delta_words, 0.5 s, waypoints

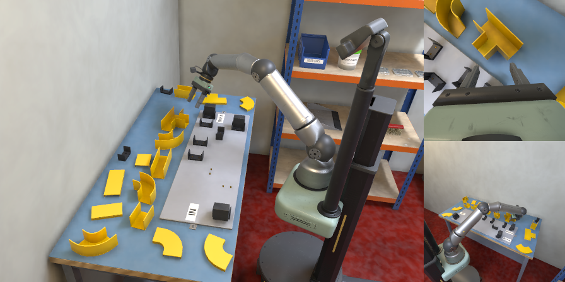R -65 888 1588, -44 84 -33, -54 5 84, 69. Base. Camera 980, 2 58 82, 100 -3 0

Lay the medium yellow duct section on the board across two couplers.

R left 26 away 144 tipaway 3 cw 31 tipleft 6 B500500500
